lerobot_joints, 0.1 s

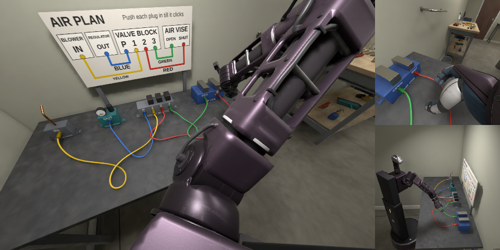R joints 32 144 -88 119 -127 37 -14, 87 -635 177, 44 -31 -84, -71 -69 -11, 49, tips 12 8 105, 20 70 105, 5 71 106, -8 34 55, -18 33 50. Torso joints 662. Base. Head -71 48. Camera 74 -78 532, 22 -63 -74, -95 -32 0
{"j1.pos": 32.3, "j2.pos": 143.6, "j3.pos": -88.3, "j4.pos": 119.2, "j5.pos": -126.6, "j6.pos": 37.3, "j7.pos": -14.2, "grip.pos": 61, "thumb_x.pos": 12.3, "thumb_y.pos": 8.3, "thumb_z.pos": 104.5, "index_x.pos": 19.8, "index_y.pos": 70.2, "index_z.pos": 105.4, "middle_x.pos": 5.2, "middle_y.pos": 70.5, "middle_z.pos": 105.5, "ring_x.pos": -8.1, "ring_y.pos": 33.9, "ring_z.pos": 55.3, "little_x.pos": -18.0, "little_y.pos": 32.8, "little_z.pos": 50.0, "t1.pos": 662.3, "forward.pos": 0.0, "left.pos": 0.0, "turn_left.pos": 0.0, "pan.pos": -71.1, "tilt.pos": 47.8}

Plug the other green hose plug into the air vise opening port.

{"done": true}
